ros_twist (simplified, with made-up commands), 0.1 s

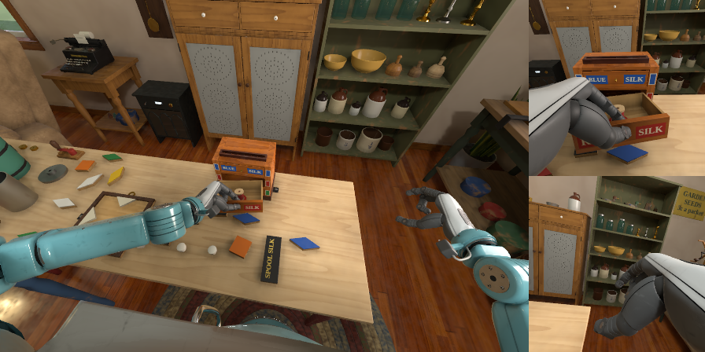R 452 -309 202, 51 43 -74, 85 -35 39, 41, tips 15 8 124, 15 85 125, 6 43 74. L 429 144 146, 25 -60 -76, -94 -33 -5, 0, tips 16 -34 124, 17 -54 126, 6 -45 63. Base. Camera 121 12 652, 64 10 -76, 15 -99 0

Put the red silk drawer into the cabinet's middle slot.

right_twist: {linear: {x: 0.000, y: 0.000, z: 0.000}, angular: {x: 0.00, y: 0.00, z: 0.00}}
right_gripper: {position: 0.041}
right_thumb: {thumb_x: 0.000, thumb_y: 0.000, thumb_z: 0.000}
right_index: {index_x: 0.000, index_y: 0.000, index_z: 0.000}
right_middle: {middle_x: 0.000, middle_y: 0.000, middle_z: 0.000}
left_twist: {linear: {x: 0.011, y: 0.000, z: 0.021}, angular: {x: 0.00, y: 0.00, z: 0.00}}
left_gripper: {position: 0.000}
left_thumb: {thumb_x: 0.000, thumb_y: 0.000, thumb_z: 0.000}
left_index: {index_x: 0.000, index_y: 0.000, index_z: 0.000}
left_middle: {middle_x: 0.000, middle_y: 0.000, middle_z: 0.000}
cmd_vel: {linear: {x: 0.000, y: 0.000}, angular: {z: 0.00}}
